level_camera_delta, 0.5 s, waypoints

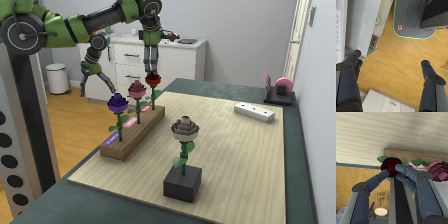R -51 260 920, 0 100 0, -17 0 -99, 14, tips 0 -15 146, 12 16 147, -12 16 147. L -325 439 1172, 15 99 0, -99 15 1, 126, tips 0 75 145, 12 -74 147, -12 -74 147. Base. Camera 1308, 0 42 91, 100 0 0

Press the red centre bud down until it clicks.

R498499498500490500503t500497500i500502500m500502500 L500500500 B500500500
